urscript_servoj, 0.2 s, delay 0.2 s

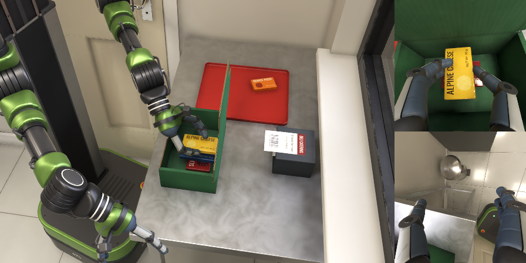R joints 29 -3 93 46 -54 102, 527 -386 65, 33 -11 -94, -84 -48 -24, 126, tips 0 -75 146, 12 74 147, -12 74 147. L joints -40 -4 91 -6 -35 125, 516 -23 74, 67 23 -71, 20 -97 -12, 42, tips 0 31 145, 12 -21 145, -12 -35 147. Torso joints 813. Base. Camera 860 -677 985, -31 57 -76, 89 46 -1
servoj([0.5103, -0.0574, 1.6224, 0.8071, -0.9456, 1.7733]) # right
rq_move(0) # right
set_thumb([0.000, -0.075, 0.146]) # right
set_index([0.012, 0.074, 0.147]) # right
set_middle([-0.012, 0.074, 0.147]) # right
servoj([-0.6946, -0.0691, 1.5802, -0.1111, -0.6104, 2.1878]) # left
rq_move(170) # left
set_thumb([0.000, 0.031, 0.145]) # left
set_index([0.012, -0.021, 0.145]) # left
set_middle([-0.012, -0.035, 0.147]) # left
set_torso([0.813])
set_base([0.000, 0.000, 0.0000])

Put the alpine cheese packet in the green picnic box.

servoj([-0.6958, -0.0457, 1.4900, -0.1176, -0.5418, 2.1986]) # left
rq_move(200) # left
set_thumb([0.000, 0.022, 0.143]) # left
set_index([0.012, -0.022, 0.145]) # left
set_middle([-0.012, -0.020, 0.145]) # left
set_base([0.000, 0.000, 0.0001])
